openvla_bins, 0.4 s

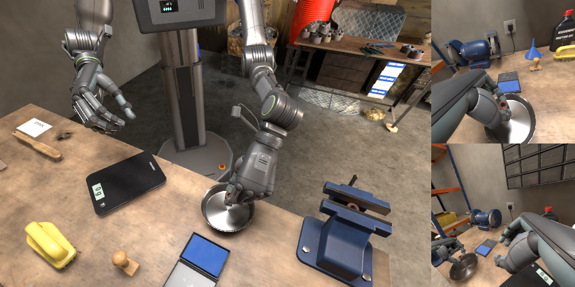R -227 -62 523, 67 70 24, -27 53 -80, 30, tips 18 32 148, 25 79 149, 5 80 149, -15 81 145, -33 83 130. L 36 134 552, -37 64 67, 18 -66 73, 9, tips 18 -36 147, 19 -73 149, 8 -53 75, -12 -51 67, -26 -49 61. Camera 1463, -1 -71 -71

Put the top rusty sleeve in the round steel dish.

128 128 128 128 128 128 67 128 128 128 128 128 128 128 128 128 128 128 128 128 128 128 128 139 139 128 128 128 0 128 128 128 128 128 128 128 128 128 128 128 128 128 128 128
